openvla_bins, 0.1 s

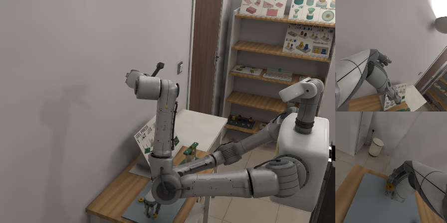R -66 509 1687, -2 90 44, -65 32 -69, 19, tips 16 34 133, 26 69 135, 6 69 134, -11 44 64. L -76 -121 1340, 38 6 92, 85 38 -37, 104, tips 9 10 133, 25 -112 135, 7 -113 135, -11 -113 131. Base. Camera 1252, 3 -90 -44

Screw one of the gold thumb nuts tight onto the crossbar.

128 127 127 128 128 128 11 127 125 130 129 130 128 128 129 128 128 128 128 128 128 128 128 128 128 255 128 128 128 128 128 128 128 128 128 128 128 128 128 128 128
